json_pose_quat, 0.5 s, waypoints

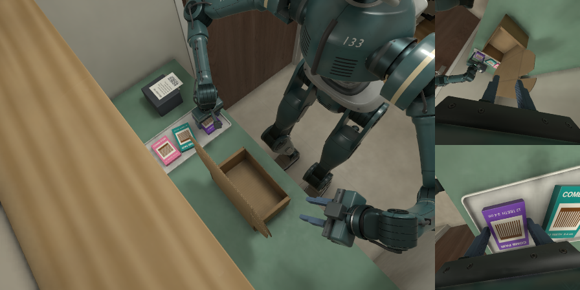R 387 -258 18, 0 -17 -99, 100 -4 1, 76. L 446 255 292, 24 -69 -69, 91 41 -10, 35. Base. Camera 676 308 1060, -21 -39 -90, -76 64 -10
{"right": {"position": [0.387, -0.258, 0.018], "rotation": [0.061, 0.717, 0.692, -0.060], "gripper": 0.076}, "left": {"position": [0.446, 0.255, 0.292], "rotation": [0.306, 0.483, 0.782, -0.250], "gripper": 0.035}, "base": [0.000, 0.000, 0.000]}

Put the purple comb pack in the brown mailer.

{"right": {"position": [0.388, -0.258, 0.017], "rotation": [0.063, 0.717, 0.692, -0.058], "gripper": 0.069}, "left": {"position": [0.446, 0.254, 0.292]}}
